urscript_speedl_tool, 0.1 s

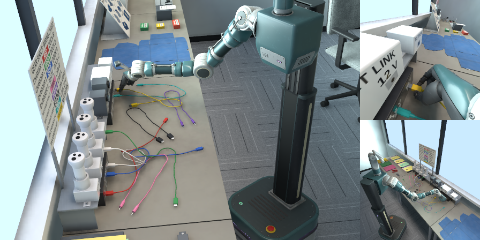R -369 1133 1953, -51 86 -3, -6 0 100, 4, tips 15 33 124, 16 58 125, 6 45 63, -10 43 56, -22 42 51. Base. Camera 1168, -3 57 82, 100 5 0

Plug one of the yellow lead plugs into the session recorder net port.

speedl(in_tool([0.015, -0.008, 0.009, -0.13, -0.07, 0.33]), a=5)
rq_move(255)
set_thumb([0.011, 0.061, -0.031])
set_index([0.021, -0.062, -0.032])
set_middle([0.000, 0.000, 0.000])
set_ring([0.000, 0.000, 0.000])
set_little([0.000, 0.000, 0.000])
set_base([0.000, 0.000, 0.00])
